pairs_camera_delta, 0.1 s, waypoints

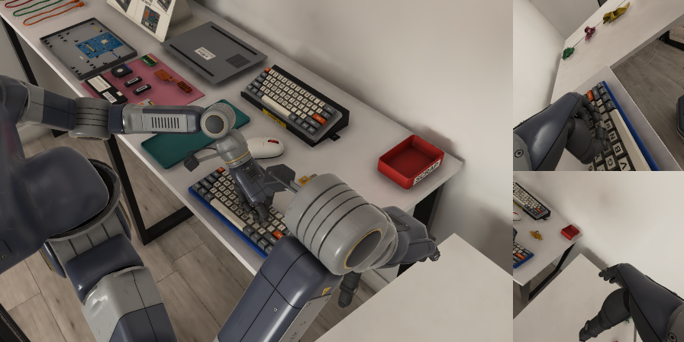R 152 126 645, 5 70 71, 74 -50 45, 96, tips 15 -12 123, 21 106 124, 4 106 125, -13 107 122, -28 104 102. L -5 102 1158, 5 70 71, -67 -50 54, 4, tips 18 -33 106, 19 -59 108, 6 -45 63, -11 -43 56, -22 -42 51. Base. Camera 920, -5 -70 -71

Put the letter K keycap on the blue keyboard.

R: position x=+0 y=+0 z=+0 rotation rx=+0.0 ry=+0.1 rz=-0.1 | L: position x=+0 y=+0 z=+0 rotation rx=-0.1 ry=+0.1 rz=-0.3 grip=+5 thumb thumb_x=+0 thumb_y=+4 thumb_z=+1 index index_x=-1 index_y=-4 index_z=+0 middle middle_x=+0 middle_y=+0 middle_z=-1 ring ring_x=+1 ring_y=+1 ring_z=+0 little little_x=+0 little_y=+0 little_z=-1 | base forward=+0 left=-1 turn_left=+0.0
